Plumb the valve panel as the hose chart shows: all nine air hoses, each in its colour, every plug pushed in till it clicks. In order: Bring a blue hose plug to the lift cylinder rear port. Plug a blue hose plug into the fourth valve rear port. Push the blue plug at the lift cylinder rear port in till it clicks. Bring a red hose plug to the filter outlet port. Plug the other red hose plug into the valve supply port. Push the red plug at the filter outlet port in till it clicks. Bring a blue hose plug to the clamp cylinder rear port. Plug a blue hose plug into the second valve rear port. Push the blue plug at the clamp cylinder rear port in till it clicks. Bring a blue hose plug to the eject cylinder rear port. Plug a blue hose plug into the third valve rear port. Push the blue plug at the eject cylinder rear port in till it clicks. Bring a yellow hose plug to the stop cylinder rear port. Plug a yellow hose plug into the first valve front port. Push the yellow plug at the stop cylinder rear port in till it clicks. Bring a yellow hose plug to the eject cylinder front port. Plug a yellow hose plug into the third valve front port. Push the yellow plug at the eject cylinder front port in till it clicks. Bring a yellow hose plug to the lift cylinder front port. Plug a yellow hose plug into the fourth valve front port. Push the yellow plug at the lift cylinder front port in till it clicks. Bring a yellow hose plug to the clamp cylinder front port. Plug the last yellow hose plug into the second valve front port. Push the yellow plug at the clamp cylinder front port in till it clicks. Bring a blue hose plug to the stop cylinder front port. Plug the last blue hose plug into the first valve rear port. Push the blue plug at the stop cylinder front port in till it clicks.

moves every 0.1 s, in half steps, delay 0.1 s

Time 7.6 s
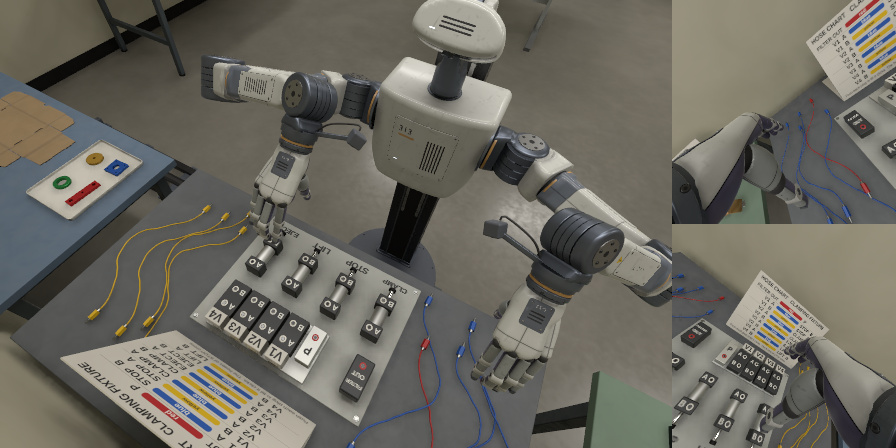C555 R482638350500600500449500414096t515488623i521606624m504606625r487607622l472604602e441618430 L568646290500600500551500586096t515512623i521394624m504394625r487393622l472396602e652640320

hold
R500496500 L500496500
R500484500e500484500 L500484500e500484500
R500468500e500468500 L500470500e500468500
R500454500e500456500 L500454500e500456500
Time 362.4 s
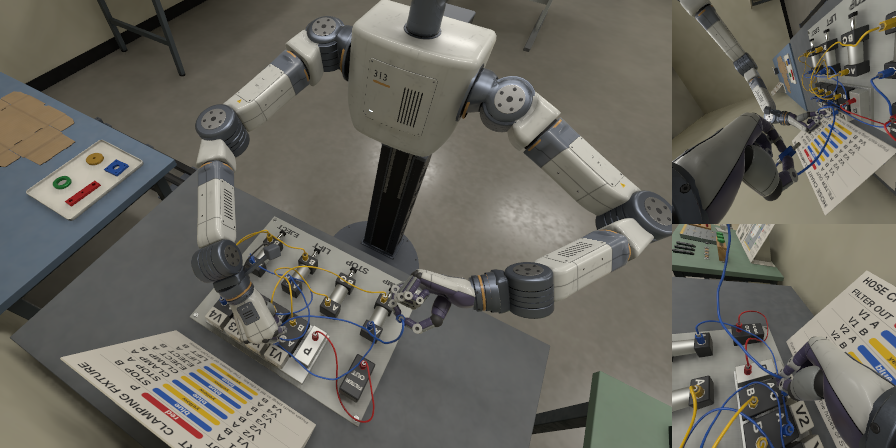C555 R476694312532594511533500406000t511543624i517549625m506543564r490541557l478541552e440639409 L531651303426539446559499419003t521467607i518444609m507455562r490457556l478458551e651636346

R494518500r499501499 L501536490i502509496
Rr499501499 L501518496498498500500
Li501509495
hold
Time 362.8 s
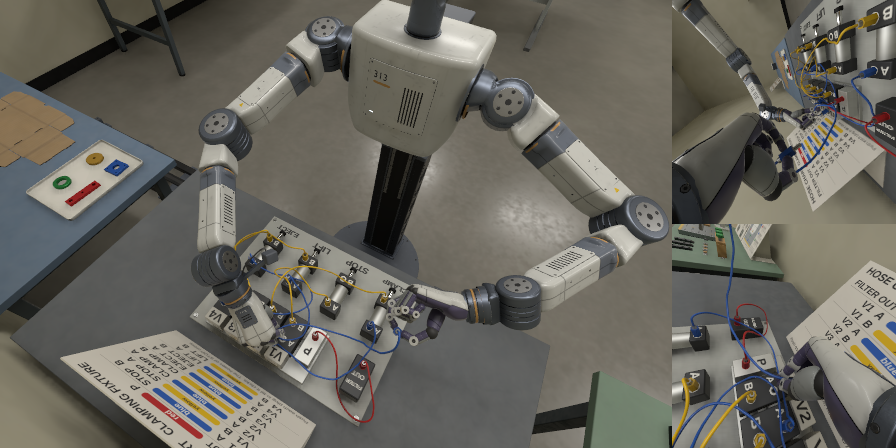C555 R474699312532594511533500406000t511543624i517549625m506545563r490542556l478542551e441642409 L531661300427537443561500421003t521467607i520444609m507455562r490457556l478458551e651640347

hold
Rr500501500
L500498500
R500494500 L500494502
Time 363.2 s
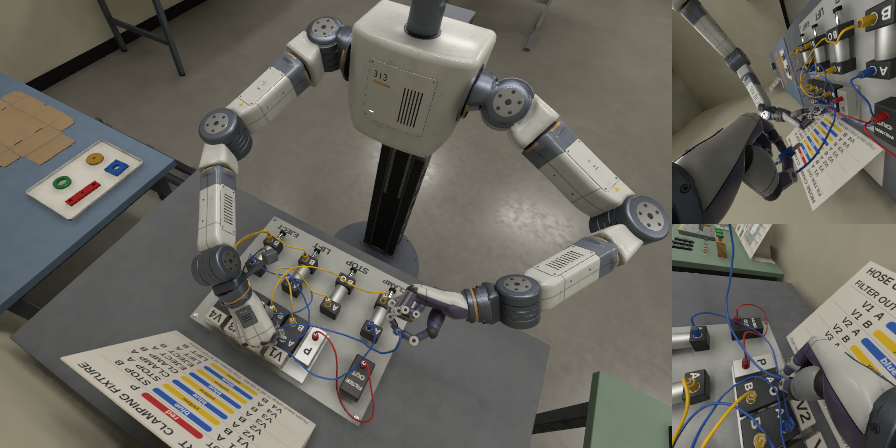C555 R474699312532594511533500406000t511543624i517549625m506545563r490543556l478542551e441642409 L531661300427537443562500421003t521467607i518444609m507455562r490457556l478458551e651640347

R502488500500502500500 L499488504500502500500
R503476503500504500500 L499478506502504499500
R503468503500504500500 L499466510
R505458503500506500500 L500456515501504496500
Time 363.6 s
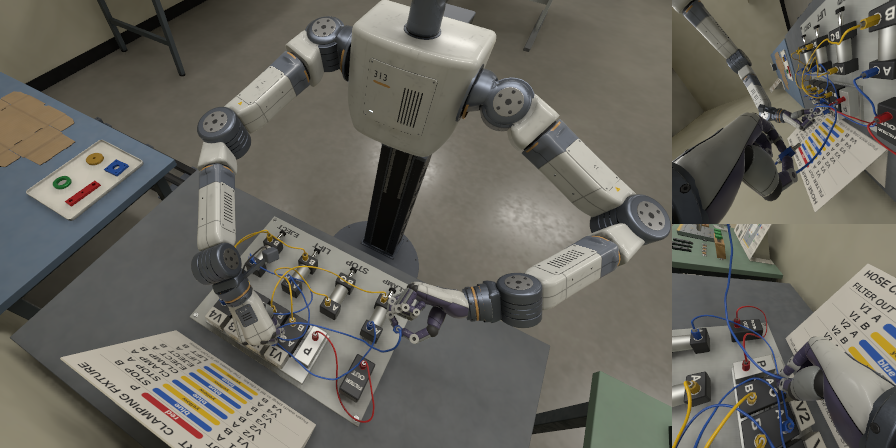C555 R474697312532594511532500405000t511543624i517549625m506545563r490543556l478542551e440640410 L531660300426537443561500421003t521467607i518444609m507455562r490457556l478458551e651639347

R509452504500506500500 L499448518501506496500
R515452506500506500500 L499442518503508495500t499495495
R521460507500506500500e486470505 L498438522503508495500
R533468506 L498436522503508495500
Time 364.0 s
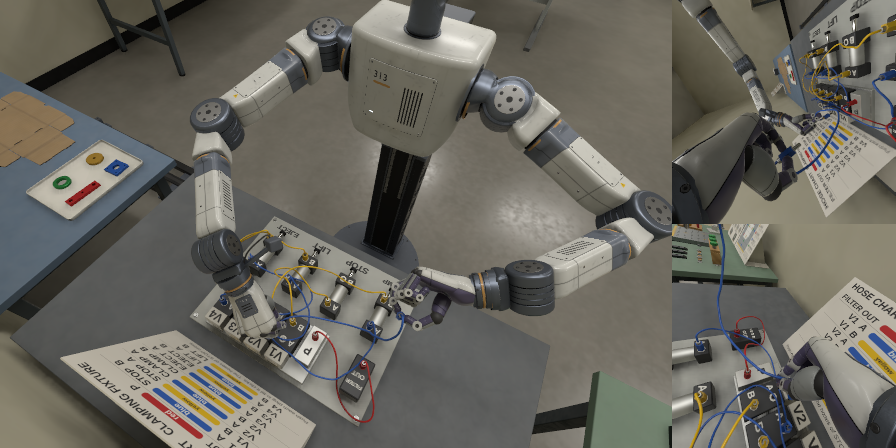C555 R476687313533594509528500404000t511543624i517549625m506545563r490543556l478542551e437636412 L531649304425540447558499418003t521467607i518444609m507455562r490457556l478458551e651635346

R544472507500504500500 L499436520503510495500
R549478508502504500500 L501438521503510495500
R552480507500506500500 L499436520503508497500e491478487
R554480508 L498436522503508497500
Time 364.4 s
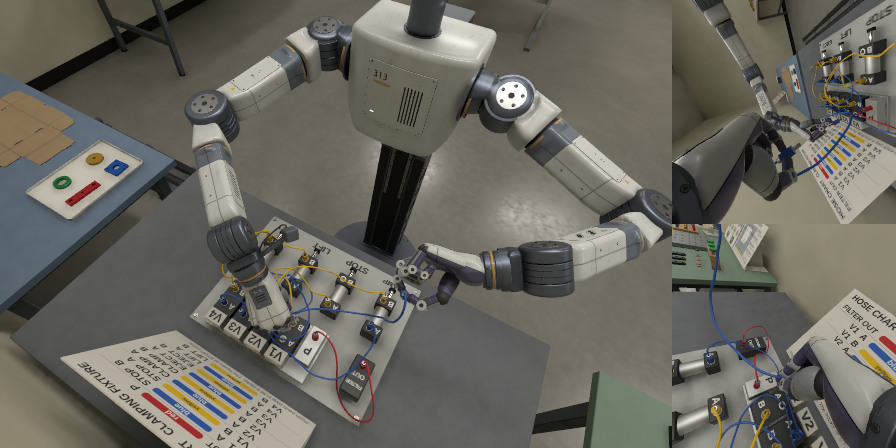C555 R484681315533594508525500403000t511543624i517549625m506545563r490543556l478542551e436631412 L531636309424545453552499415003t520467607i518444609m507455562r490457556l478458551e649631343

R553482509500504498500 L498436522503508495500
R553480509500504498500 L499436520503508495500t498495495
R554482508500504500500 L499434520501508494500
R554482508500504500500e511476482 L499438520501508494500
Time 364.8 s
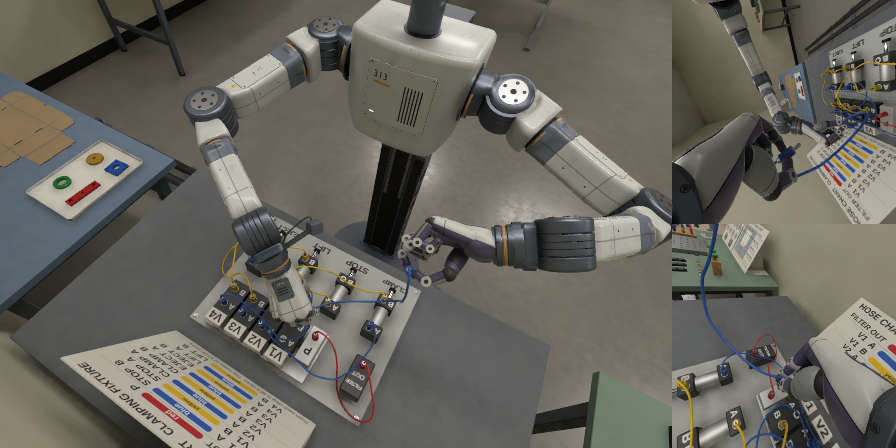C555 R495677316534594507522500402000t511543624i517549625m506545563r490543556l478542551e436628410 L531623313423548458547499412003t520467607i518444609m507455562r490457556l478458551e646627340

R554482508500504500500 L499436520503508495500
R554480508500504500500 L498436522503508497500
R556480508500504500500 L498434522503508497500
R554480508500506500500 L498436522503508495500e470470480
